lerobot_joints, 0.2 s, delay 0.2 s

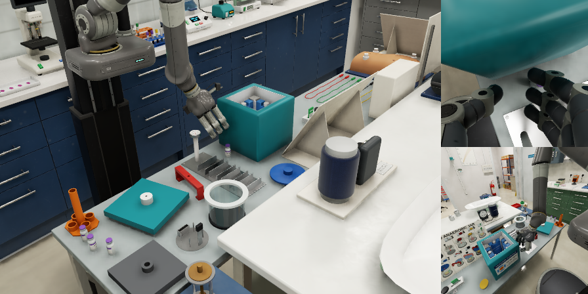R joints -16 49 14 138 -10 -31 65, 373 274 114, 16 41 -90, 96 -29 4, 32, tips 0 -29 176, 30 26 178, 0 26 178, -30 27 178. Torso joints 919. Camera 1503 -564 868, -68 52 -52, 62 78 -4
{"j1.pos": -15.8, "j2.pos": 48.8, "j3.pos": 14.0, "j4.pos": 138.3, "j5.pos": -10.2, "j6.pos": -30.7, "j7.pos": 65.0, "grip.pos": 21, "thumb_x.pos": 0.0, "thumb_y.pos": -28.8, "thumb_z.pos": 176.0, "index_x.pos": 30.3, "index_y.pos": 26.4, "index_z.pos": 177.7, "middle_x.pos": 0.0, "middle_y.pos": 26.4, "middle_z.pos": 177.8, "ring_x.pos": -30.3, "ring_y.pos": 26.5, "ring_z.pos": 177.8, "t1.pos": 918.8}

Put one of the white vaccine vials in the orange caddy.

{"j1.pos": -3.0, "j2.pos": 52.7, "j3.pos": 20.1, "j4.pos": 130.3, "j5.pos": -34.0, "j6.pos": -18.2, "j7.pos": 61.5, "grip.pos": 21, "thumb_x.pos": 0.0, "thumb_y.pos": -29.2, "thumb_z.pos": 175.2, "index_x.pos": 30.3, "index_y.pos": 27.0, "index_z.pos": 177.8, "middle_x.pos": 0.0, "middle_y.pos": 26.5, "middle_z.pos": 177.7, "ring_x.pos": -30.3, "ring_y.pos": 26.8, "ring_z.pos": 177.8, "t1.pos": 918.5}
